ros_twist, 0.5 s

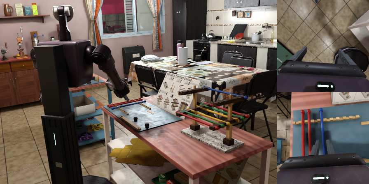R 595 -137 76, 39 -34 -85, -66 -75 0, 24. L 386 463 65, 13 8 -99, 0 -100 -8, 110. Base. Camera -1305 -993 725, 89 35 -27, 35 -93 -5

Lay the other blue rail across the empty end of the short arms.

right_twist: {linear: {x: 0.001, y: -0.005, z: -0.009}, angular: {x: 0.00, y: 0.00, z: 0.01}}
right_gripper: {position: 0.024}
left_twist: {linear: {x: 0.000, y: 0.000, z: 0.000}, angular: {x: 0.00, y: 0.00, z: 0.00}}
left_gripper: {position: 0.110}
cmd_vel: {linear: {x: 0.000, y: 0.000}, angular: {z: 0.000}}
